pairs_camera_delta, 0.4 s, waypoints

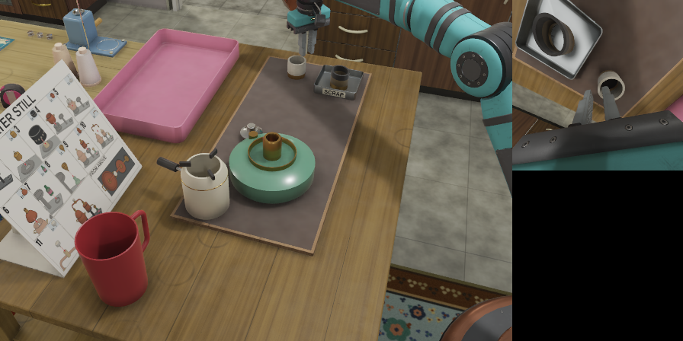R 144 -344 1469, 1 73 69, -88 33 -34, 18. Base. Camera 857, -1 -72 -69

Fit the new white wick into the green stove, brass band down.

position x=-4 y=-1 z=+2 rotation rx=+0.1 ry=-0.3 rz=+0.0 | base forward=+0 left=-1 turn_left=+0.0
